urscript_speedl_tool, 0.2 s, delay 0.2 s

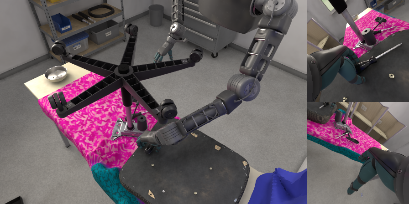R 71 886 1224, 0 100 0, -81 0 -59, 96, tips 15 -12 123, 21 106 124, 4 106 125, -13 107 122. L -15 927 612, 0 100 0, 84 0 -54, 57, tips 15 -11 124, 21 -82 126, 4 -83 125, -12 -83 122. Base. Camera 1023, 0 71 70, 100 0 0

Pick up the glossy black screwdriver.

speedl(in_tool([0.000, 0.000, 0.000, 0.00, 0.00, 0.00]), a=5) # right
rq_move(0) # right
set_thumb([0.000, 0.000, 0.000]) # right
set_index([0.000, 0.000, 0.000]) # right
set_middle([0.000, 0.000, 0.000]) # right
set_ring([0.000, 0.000, 0.000]) # right
speedl(in_tool([0.000, 0.000, 0.000, 0.00, 0.00, 0.00]), a=5) # left
rq_move(144) # left
set_thumb([0.000, -0.012, 0.000]) # left
set_index([0.000, 0.019, 0.000]) # left
set_middle([0.000, 0.019, 0.000]) # left
set_ring([0.000, 0.019, 0.000]) # left
set_base([0.000, 0.000, 0.00])
